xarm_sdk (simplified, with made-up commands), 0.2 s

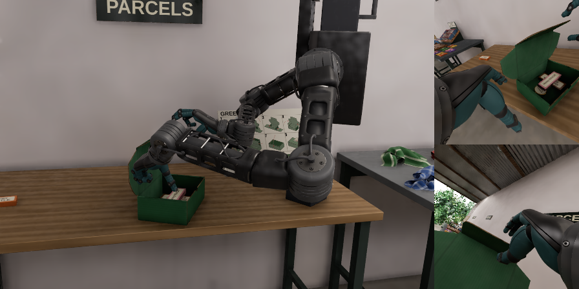R 491 105 280, 87 16 -47, 47 4 88, 52, tips 15 13 125, 24 80 125, 6 81 125, -10 40 66. L 458 352 178, -6 -41 -91, -97 23 -4, 96, tips 15 12 123, 23 -103 125, 6 -106 125, -10 -40 66. Base. Camera -24 1416 597, 27 -93 -25, -96 -28 3
right.set_servo_cartesian([491.2, 104.8, 279.7, 117.9, -2.3, 99.1])
right.set_gripper_position(460)
right.move_thumb(14.8, 13.4, 124.8)
right.move_index(23.8, 80.3, 125.5)
right.move_middle(5.9, 80.5, 124.9)
right.move_ring(-10.0, 40.3, 65.8)
left.set_servo_cartesian([458.5, 352.1, 177.6, -177.5, -24.4, -104.3])
left.set_gripper_position(850)
left.move_thumb(15.1, 12.3, 123.0)
left.move_index(23.5, -103.4, 125.1)
left.move_middle(6.0, -106.4, 125.5)
left.move_ring(-9.8, -40.3, 65.6)
base.move(0.0, 0.0, 0.0)

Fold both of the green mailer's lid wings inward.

right.set_servo_cartesian([493.5, 85.3, 292.0, 129.6, -7.6, 98.6])
right.set_gripper_position(398)
right.move_thumb(14.8, 16.4, 124.8)
right.move_index(23.8, 76.3, 125.5)
right.move_middle(5.9, 76.5, 125.9)
right.move_ring(-10.0, 40.3, 65.9)
left.set_servo_cartesian([471.5, 351.2, 186.8, -178.2, -26.1, -102.0])
left.set_gripper_position(738)
left.move_thumb(15.1, -3.7, 124.0)
left.move_index(23.5, -92.4, 125.1)
left.move_middle(6.0, -94.4, 124.5)
left.move_ring(-9.8, -40.6, 65.0)
base.move(0.0, -0.1, 0.0)
